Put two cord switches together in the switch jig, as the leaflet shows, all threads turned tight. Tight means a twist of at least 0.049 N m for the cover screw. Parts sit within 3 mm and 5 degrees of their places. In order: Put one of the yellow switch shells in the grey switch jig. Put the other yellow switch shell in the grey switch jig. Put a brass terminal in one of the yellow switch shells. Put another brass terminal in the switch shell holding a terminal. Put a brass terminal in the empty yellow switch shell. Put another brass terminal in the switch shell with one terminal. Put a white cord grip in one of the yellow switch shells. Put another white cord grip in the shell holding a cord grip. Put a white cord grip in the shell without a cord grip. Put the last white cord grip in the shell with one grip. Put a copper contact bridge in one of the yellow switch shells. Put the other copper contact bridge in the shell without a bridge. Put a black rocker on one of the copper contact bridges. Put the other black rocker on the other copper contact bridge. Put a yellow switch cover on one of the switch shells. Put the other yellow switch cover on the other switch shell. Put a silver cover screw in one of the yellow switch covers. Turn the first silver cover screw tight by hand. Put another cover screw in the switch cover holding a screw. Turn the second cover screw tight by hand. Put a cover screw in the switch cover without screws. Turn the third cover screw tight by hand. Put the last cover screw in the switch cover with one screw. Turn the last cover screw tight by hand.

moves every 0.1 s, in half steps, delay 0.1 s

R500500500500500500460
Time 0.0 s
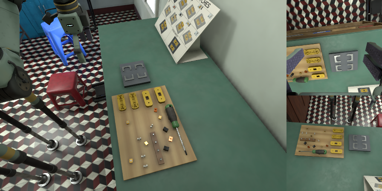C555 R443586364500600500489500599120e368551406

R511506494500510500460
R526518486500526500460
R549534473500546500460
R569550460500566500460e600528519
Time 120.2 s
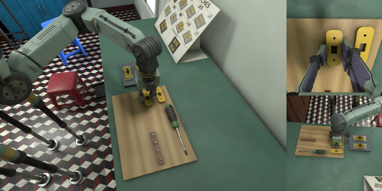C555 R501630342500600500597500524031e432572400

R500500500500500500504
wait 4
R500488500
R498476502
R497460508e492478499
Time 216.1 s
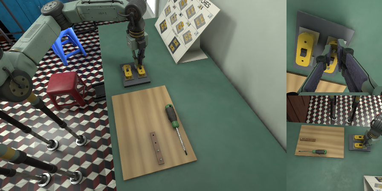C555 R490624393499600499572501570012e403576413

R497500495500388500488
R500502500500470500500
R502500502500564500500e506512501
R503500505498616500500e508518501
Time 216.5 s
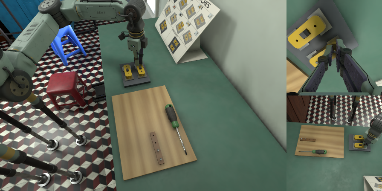C555 R490624392499600499552501585006e403575413

R505500505498626498500e506516501
R508500503498626498500
R506500501500608498510e510512500
R500502500500528500506
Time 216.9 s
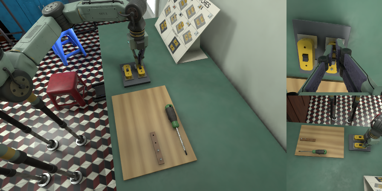C555 R491624393499600499598501518006e404578413

R496500497502438500500
R494500497500384502500e494484499
R494500497500374502500
R494500497500374502500e490478498
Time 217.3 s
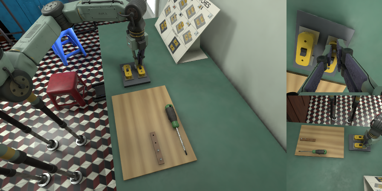C555 R490624393499600499571501570012e403576413

R497500495502388500488
R498500498502468500500
R502500502500554500500e504508501
R503500505498604500500
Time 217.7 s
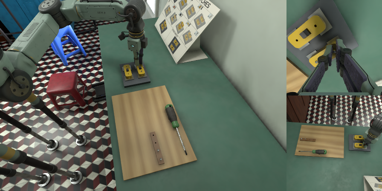C555 R490624392499600499550501586006e403574413

R505500505498612500500e508518501
R506500503498614498500e506514501
R506500503498608498500
R504500501500572498500
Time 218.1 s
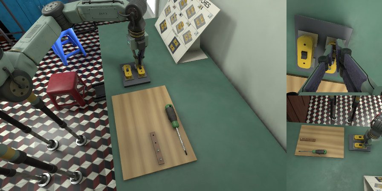C555 R491624393499600499596501526006e404578413

hold
hold
hold
R496500499500456502510e496490499
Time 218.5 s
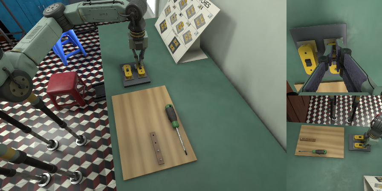C555 R491624393500600499599500514006e404579413

R494500499500412502506
R494502497500388502500e494484499
R495504495500386500500
R495504495502386500500e492480499
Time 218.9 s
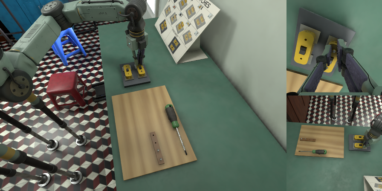C555 R490624392500600499567501574012e403576413

R497504495500400502488
R498504500500478502500e498496500
R501502504498566500500
R503502505498616500500e508518501
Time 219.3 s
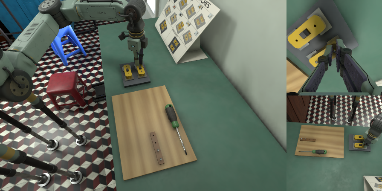C555 R490624392500600499552501585006e403575413

R505502505500626500500
R506502503500626498500e506516501
R506502503498610498510
R502502500500528500506e500500500
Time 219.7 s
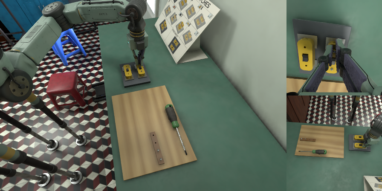C555 R491624393500600499598501519007e404578413

R498502500500442502500
R494504497502386502500e494484499
R494504497500374502500
R495504495500374502500e490478498
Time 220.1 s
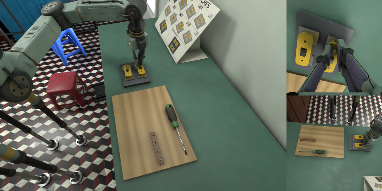C555 R490624393499600499571501570012e403576413

R495504495500390502488
R496504499500474500500
R502502502500562500500e502514502
R503502505500614500500
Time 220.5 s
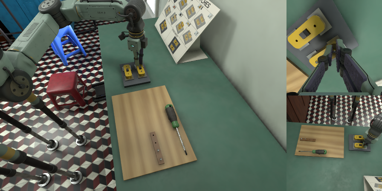C555 R490624392500600499552501585006e403575413

R505502505500626500500e508518501
R506502503498628500500
R506502503498610500510e504514501
R502502500500530500505
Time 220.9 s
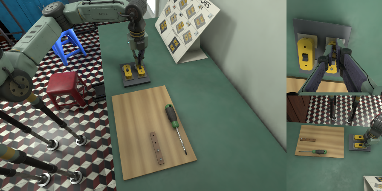C555 R491624393499600499598501519006e404578413

R498502500500440500500e492492501
R494502497500388500500
R494504497500374502500e488482500
R495504495502372502500
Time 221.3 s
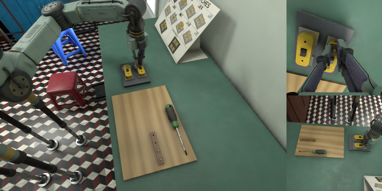C555 R490624393500600499572501569011e403576413

R497504495502388502489e496480497
R498504500500472500500
R499502504498560500500e500510502
R501502504498614500500
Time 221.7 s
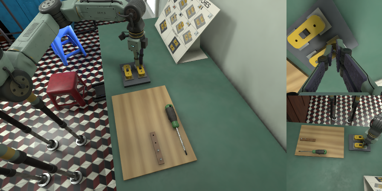C555 R490624392500600499551501586006e403575413

R503502505500628500500e508518501
R506502503500628500500
R506502503500614500510e508512499
R502502502500530500506
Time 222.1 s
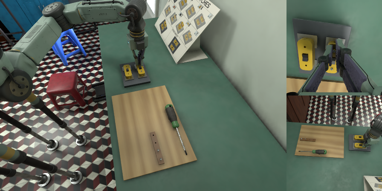C555 R491624393499600499598501518007e404578413

R498502500500440500500e496488499
R494504497500386500500
R494504497500376502500e492480499
R495504495500374502500
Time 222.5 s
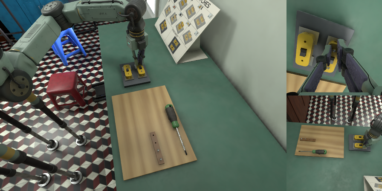C555 R490624393500600499572501570012e403576413

R497504495500388502488
R496504497500466502500e498496500
R500502502500552500500
R501502504498602500500e502516502
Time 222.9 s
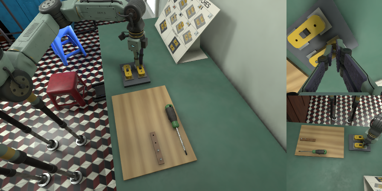C555 R490624392500600499549501587006e403575413

R503502505498616500500
R505502505500616500500e506514501
R506502503500612500500
R504502503500574500500
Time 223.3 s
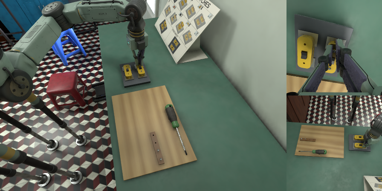C555 R491624393499600499596501528006e404578413

R502502500
hold
hold
R498502500500458500510e492492501
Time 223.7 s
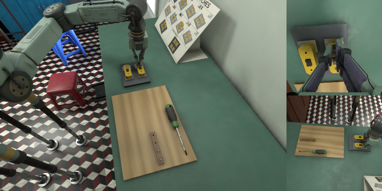C555 R491624393499600499599501514006e405579413

R496502499500412500506
R494502497500388502500e494484499
R494504497500384502500
R495504495500386502500e492482499
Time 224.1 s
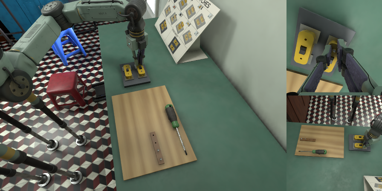C555 R490624393499600499568501573012e403576413

R497504495500400502488
R498504500500478502500
R502502502500564500500e500512502
R503502505498616498500
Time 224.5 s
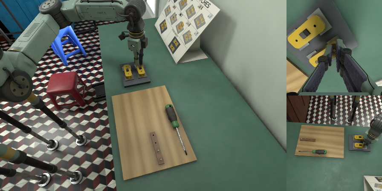C555 R490624392499600499552501585006e403575413

R505502505498626500500e506514501
R506502503500630500500
R506502501500612498510
R502502500500530500505e502506500
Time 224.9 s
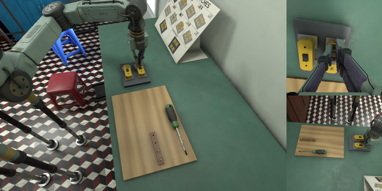C555 R491624393499600499598501519007e404579413

R498502500500440500500
R494504497500386500500e488480500
R494504497500376500500
R495504495500374502500e492482499
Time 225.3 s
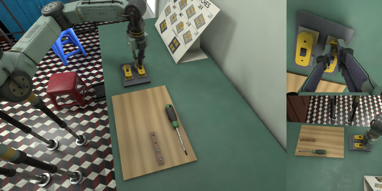C555 R490624393500600499572500570011e403576413

R497504495500388502489
R496504497500470502500
R500502502500562500500e504508501
R503502505498614500500
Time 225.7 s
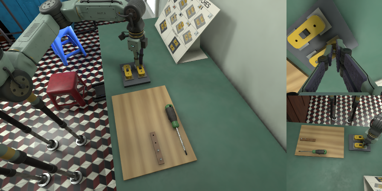C555 R490624392500600500551501586006e403575413

R505502505498628500500e506514501
R508502503498628500500
R506502501500612500510
R502502500500532500506e502506500
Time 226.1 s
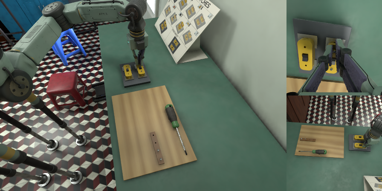C555 R491624393499600499598501518007e405579413

R496502497500440500500
R494504497500386500500e490484500
R494504497500374500500
R494504497502372502500e490478499
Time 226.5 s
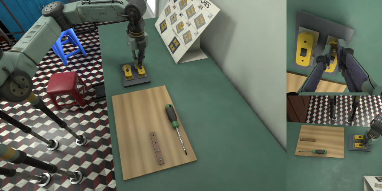C555 R490624393500600499572501570012e403576413

R497504495500388502488
R498504498500466502500
R500502502498552500500e500510502
R501502504498604500500
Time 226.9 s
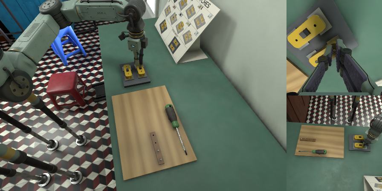C555 R490624392500600499550501587006e403575413

R503502505498614500500e506514501
R506502503500614500500
R506502501500610498500e510514500
R504502499500570500500
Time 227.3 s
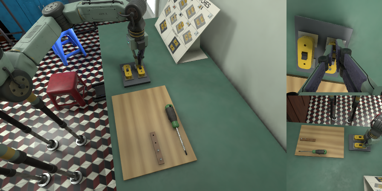C555 R491624393499600499596501527006e404578413

R502502498498530500500
hold
hold
R500502498500500500510
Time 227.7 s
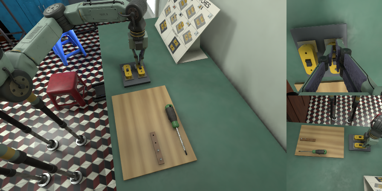C555 R491624393499600499599501514006e404579413

R500502498500500500506
hold
hold
R502504500500492500500
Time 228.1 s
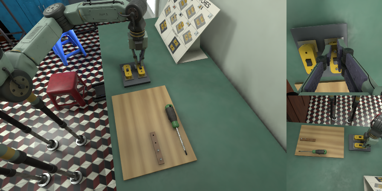C555 R491624393499600499599501514012e405579413

R498504500500452500500e498492500
R496504499500408500500
R494504499500382502500e494484499
R494504497500380502488
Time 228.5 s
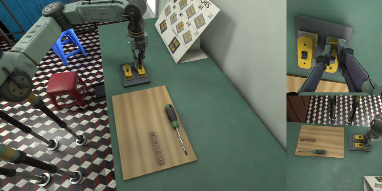C555 R490624393500600499579501561012e403577413

R496504497500422502500
R498504498500468502500
hold
R500502500500498500500
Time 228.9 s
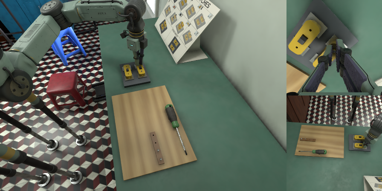C555 R490624392499600499554501584006e403576413

hold
hold
hold
R500502500500508500500
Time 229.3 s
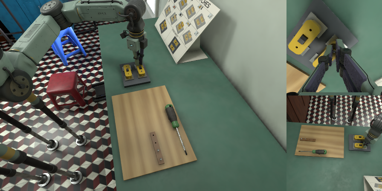C555 R490624392500600499553501585005e403576413

R502502502500548500500e500500500
R504502503500592500500
R506502503500618500500e506516501
R506502503498618500500
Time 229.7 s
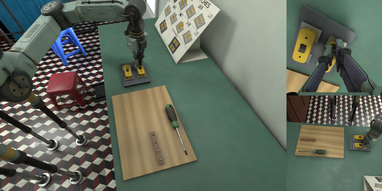C555 R490624393499600499589501546005e404578413

R504502501498576500500
R502502500
R500502500500508500500
hold
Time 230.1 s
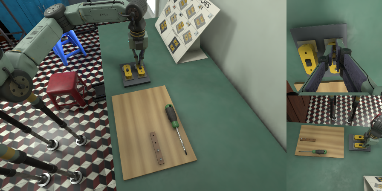C555 R491624393499600499599501514006e405579413

hold
R500502500500500500510
R500502500500500500506
hold
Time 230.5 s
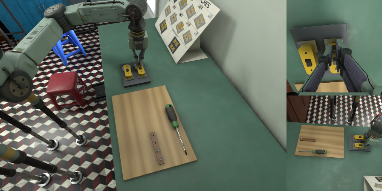C555 R491624393499600499599501514011e405579413

hold
R500504500500492500500e498494500
R498504498500452500500e496488499
R496504497500406500500
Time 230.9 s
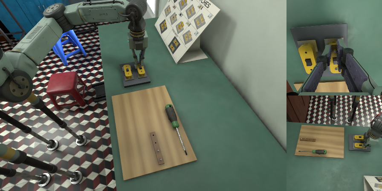C555 R491624393499600499597501525012e404578413

R494504497502380502500e490486500
R494504497502382502488
R496504497500422502500
R498504500
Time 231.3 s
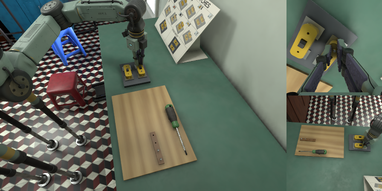C555 R490624392500600500556501583008e403576413

hold
hold
hold
hold
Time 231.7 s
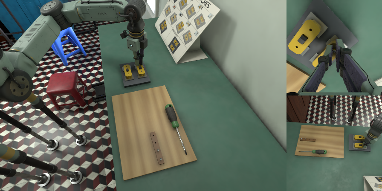C555 R490624392500600499553501585006e403576413

hold
R498502500500508500500
R500502502500548500500e500500500
R503502505500592500500
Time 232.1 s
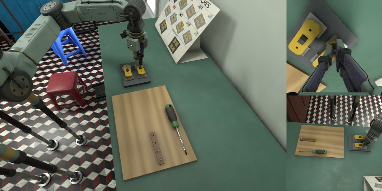C555 R490624392500600499563501578006e403576413

R505502505500620500500e510514500
R506502503500616500500
R504502501500576500500
R502502498498534500500
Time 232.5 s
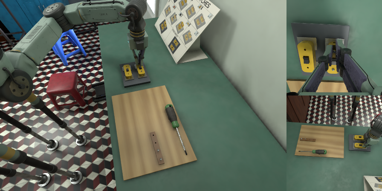C555 R491624393499600500598501518006e405579413

R500502498
R500502498500502500500
R500502498500500500510
R500500498500500500506
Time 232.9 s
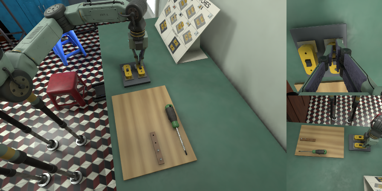C555 R491624393499600499599501514007e405580413

hold
R500500500
hold
hold
R500488500e500484498
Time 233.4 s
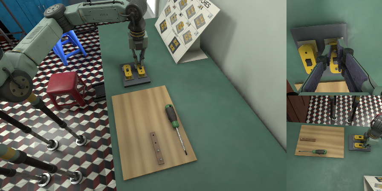C555 R491624393499600499599501514012e405580413

R501478496
R503472480
R508474459500498500503
R515480425500496500500
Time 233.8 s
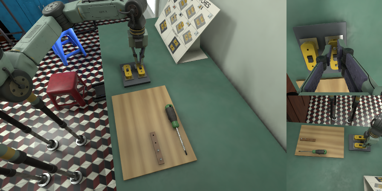C555 R491620391499600499599501514012e406576412

R520486398500494500500e547482483
R522494380500494500500e556482478
R521496374500494500500e563482473
R521500372500494500500e572486466
